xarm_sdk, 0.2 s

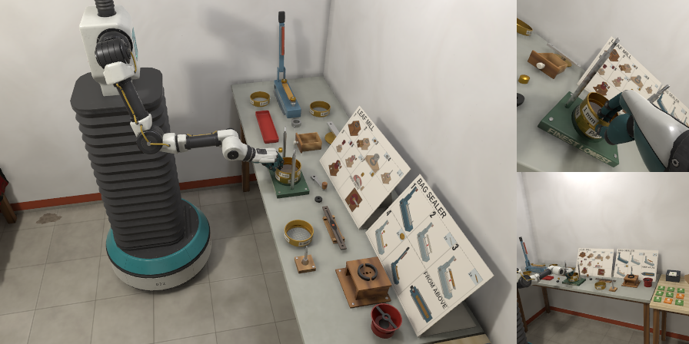R 572 -354 79, 41 2 -91, 91 1 41, 2, tips 15 39 124, 24 55 125, 6 55 125, -10 43 56, -22 42 51. Base. Camera 272 -1693 1215, 13 75 -65, 99 -17 0
arm.set_servo_cartesian([571.5, -353.5, 79.1, 155.7, -0.6, 91.0])
arm.set_gripper_position(14)
arm.move_thumb(14.7, 38.6, 124.0)
arm.move_index(23.8, 55.1, 125.4)
arm.move_middle(5.9, 55.4, 125.3)
arm.move_ring(-10.0, 43.3, 55.6)
arm.move_little(-21.7, 41.6, 50.9)
base.move(0.0, 0.0, 0.0)

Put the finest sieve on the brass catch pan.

arm.set_servo_cartesian([571.4, -353.4, 79.2, 155.7, -0.6, 91.0])
arm.set_gripper_position(64)
arm.move_thumb(14.7, 34.6, 124.0)
arm.move_index(23.8, 59.1, 125.4)
arm.move_middle(5.9, 59.5, 125.3)
arm.move_ring(-10.1, 43.6, 55.3)
arm.move_little(-21.3, 41.6, 50.9)
